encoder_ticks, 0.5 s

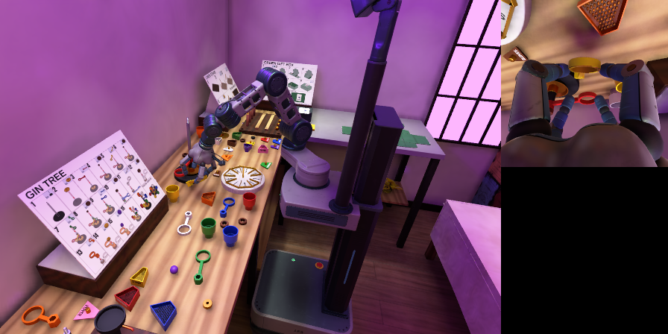R joints 52 -93 26 106 21 34 -4, 560 77 102, 36 -9 -93, 81 53 26, 69, tips 0 -47 158, 47 0 158, 0 42 157, -42 0 157. Torso joints 591. Base. Camera 90 1104 802, 18 -84 -51, -97 -24 4
2639,987,2339,3252,2292,2432,2001,69,0,-47,158,47,0,158,0,42,157,-42,0,157,591,0,0,2048

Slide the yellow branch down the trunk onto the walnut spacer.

2622,1003,2231,3232,2336,2552,1937,72,0,-45,157,45,0,158,0,46,157,-45,0,158,591,0,0,2048
